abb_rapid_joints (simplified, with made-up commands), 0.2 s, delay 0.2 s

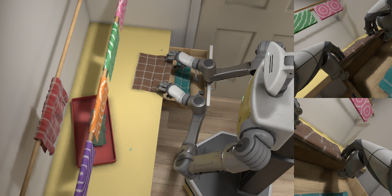R joints -17 32 -21 109 -54 -36 84, 512 -363 755, 60 -15 -79, 77 -18 62, 50, tips 13 18 134, 25 84 135, 6 84 135, -11 84 131. L joints 34 8 -89 89 -44 -72 96, 503 -173 755, 58 -20 -79, -74 26 -62, 50, tips 13 -18 134, 25 -84 135, 7 -84 135, -12 -84 131. Torso joints 700. Base. Camera 344 764 2441, 13 -46 -88, -96 -27 0
T_ROB_R: MoveAbsJ [-16.7,31.9,-20.8,109.2,-53.6,-36.1,83.9], v10, fine, tool0;
T_ROB_R: g_MoveTo 49.9;
T_ROB_R: Set_thumb [13.2,17.9,134.1];
T_ROB_R: Set_index [25.0,83.7,135.3];
T_ROB_R: Set_middle [6.3,84.3,135.1];
T_ROB_R: Set_ring [-11.3,83.9,131.3];
T_ROB_L: MoveAbsJ [34.2,8.5,-88.5,88.8,-44.2,-72.3,95.9], v10, fine, tool0;
T_ROB_L: g_MoveTo 50.1;
T_ROB_L: Set_thumb [13.2,-17.7,134.2];
T_ROB_L: Set_index [24.7,-83.8,135.3];
T_ROB_L: Set_middle [6.9,-84.2,135.5];
T_ROB_L: Set_ring [-11.8,-83.9,131.0];
Set_torso [700.4];
Set_base [0.0,0.0,0.0];

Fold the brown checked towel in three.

T_ROB_R: MoveAbsJ [-16.3,32.3,-20.9,109.5,-52.5,-36.6,83.3], v20, fine, tool0;
T_ROB_R: g_MoveTo 39.2;
T_ROB_R: Set_thumb [14.2,23.0,134.1];
T_ROB_R: Set_index [25.0,78.7,135.3];
T_ROB_R: Set_middle [6.3,79.4,135.1];
T_ROB_R: Set_ring [-11.3,77.9,131.3];
T_ROB_L: MoveAbsJ [34.2,8.1,-88.4,89.0,-44.0,-72.7,95.3], v20, fine, tool0;
T_ROB_L: g_MoveTo 38.7;
T_ROB_L: Set_thumb [14.2,-23.7,134.2];
T_ROB_L: Set_index [24.7,-78.9,135.3];
T_ROB_L: Set_middle [6.6,-78.2,135.5];
T_ROB_L: Set_ring [-11.8,-78.9,131.0];
Set_base [-0.1,0.0,0.0];
